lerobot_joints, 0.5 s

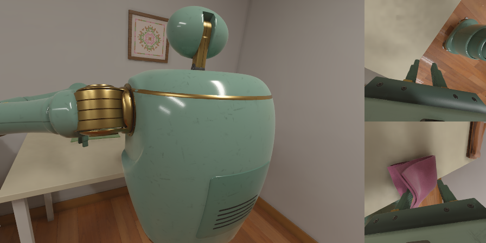R joints 88 -3 -125 68 119 -118 110, 477 -130 63, 7 -69 -72, 8 -72 69, 60. L joints 74 53 -70 107 117 -117 21, 460 265 185, 1 0 -100, -94 -34 -1, 31. Torso joints 359. Base. Camera -364 300 564, 80 -51 -31, -50 -86 11
{"right_j1.pos": 87.5, "right_j2.pos": -2.8, "right_j3.pos": -125.0, "right_j4.pos": 68.3, "right_j5.pos": 119.0, "right_j6.pos": -118.4, "right_j7.pos": 110.3, "right_grip.pos": 54, "left_j1.pos": 74.3, "left_j2.pos": 52.7, "left_j3.pos": -70.4, "left_j4.pos": 107.2, "left_j5.pos": 117.2, "left_j6.pos": -117.3, "left_j7.pos": 21.1, "left_grip.pos": 28, "t1.pos": 359.3, "forward.pos": 0.0, "left.pos": 0.0, "turn_left.pos": 0.0}

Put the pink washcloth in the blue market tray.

{"right_j1.pos": 88.6, "right_j2.pos": -6.9, "right_j3.pos": -124.5, "right_j4.pos": 65.6, "right_j5.pos": 123.3, "right_j6.pos": -120.9, "right_j7.pos": 111.6, "right_grip.pos": 54, "left_j1.pos": 74.3, "left_j2.pos": 52.7, "left_j3.pos": -70.4, "left_j4.pos": 107.2, "left_j5.pos": 117.2, "left_j6.pos": -117.3, "left_j7.pos": 21.1, "left_grip.pos": 28, "t1.pos": 359.3, "forward.pos": 0.0, "left.pos": 0.1, "turn_left.pos": 0.0}
